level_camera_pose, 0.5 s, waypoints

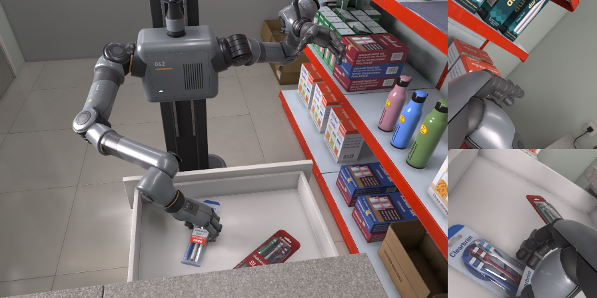R -64 845 614, 5 100 8, 97 -3 -22, 53, tips 17 12 123, 27 81 125, 6 81 124, -16 81 121. L 284 451 956, -22 17 -96, -97 -1 23, 96, tips 17 13 122, 29 -106 124, 6 -107 125, -18 -107 121. Camera 863, 0 66 75, 100 0 0
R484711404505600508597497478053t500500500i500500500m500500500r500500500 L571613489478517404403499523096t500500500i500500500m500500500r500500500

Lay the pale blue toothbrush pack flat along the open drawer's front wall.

R484706404505600508597497478038t501515499i499491500m500495500r500497499
